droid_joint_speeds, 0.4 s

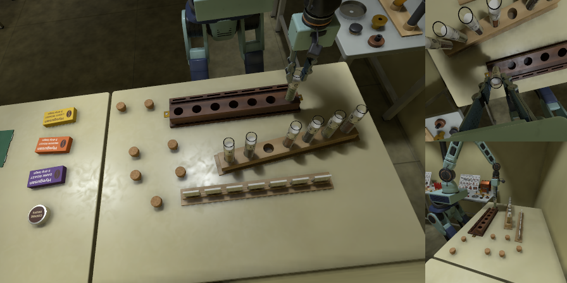R joints -23 22 1 119 0 40 25, 405 171 161, 0 0 -100, 0 -100 0, 29. Torso joints 343. Base. Camera 868 -79 728, -44 -3 -90, 10 99 -8

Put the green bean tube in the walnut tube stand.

[0.00, 0.07, 0.00, 0.02, 0.00, -0.08, 0.00, 0.67, 0.000, 0.000, 0.000, 0.000]
